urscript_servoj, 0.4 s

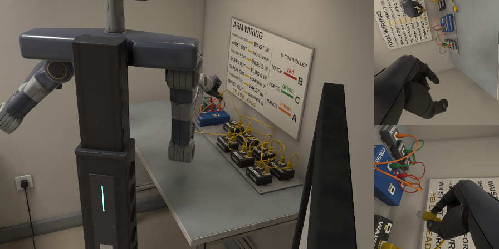R joints 4 8 2 117 -15 -60 -39, 520 -320 988, 39 -65 -65, 92 34 22, 5, tips 16 30 125, 16 56 126, 7 45 62, -10 43 56, -22 42 51. L joints 95 48 -77 122 85 -61 -97, 457 241 1053, 85 1 -53, -1 100 0, 20, tips 15 -23 124, 15 -71 126, 6 -44 74, -10 -41 66, -21 -39 60. Torso joints 601. Base. Camera -1164 -378 1637, 90 11 -43, 13 -99 3
servoj([0.0780, 0.1376, 0.0282, 2.0451, -0.2561, -1.0389, -0.6836]) # right
rq_move(243) # right
set_thumb([0.016, 0.030, 0.125]) # right
set_index([0.016, 0.056, 0.126]) # right
set_middle([0.007, 0.045, 0.062]) # right
set_ring([-0.010, 0.043, 0.056]) # right
set_little([-0.022, 0.042, 0.051]) # right
servoj([1.6496, 0.8376, -1.3401, 2.1318, 1.4910, -1.0660, -1.6916]) # left
rq_move(203) # left
set_thumb([0.015, -0.023, 0.124]) # left
set_index([0.015, -0.071, 0.126]) # left
set_middle([0.006, -0.044, 0.074]) # left
set_ring([-0.010, -0.041, 0.066]) # left
set_little([-0.021, -0.039, 0.060]) # left
set_torso([0.601])
set_base([0.000, 0.000, 0.0000])

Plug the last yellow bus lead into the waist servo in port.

servoj([0.2171, 0.1520, 0.0893, 1.8150, 0.0024, -0.8665, -1.0781]) # right
rq_move(255) # right
set_thumb([0.016, 0.049, 0.119]) # right
set_index([0.019, 0.036, 0.118]) # right
set_ring([-0.011, 0.043, 0.056]) # right
set_little([-0.021, 0.041, 0.051]) # right
servoj([1.6502, 0.8378, -1.3402, 2.1328, 1.4905, -1.0662, -1.6911]) # left
rq_move(202) # left
set_index([0.015, -0.071, 0.125]) # left
set_base([0.000, 0.000, -0.0002])
